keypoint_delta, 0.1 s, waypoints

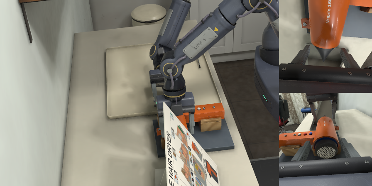R 19 953 1298, 7 21 -98, -100 0 -8, 78. L 35 944 1104, 2 98 -18, 100 0 7, 78. Base. Camera 1810, -5 58 81, 100 9 0

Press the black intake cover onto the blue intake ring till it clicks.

R503464519501499500501499500 L514445513500500499500500500 B500501500
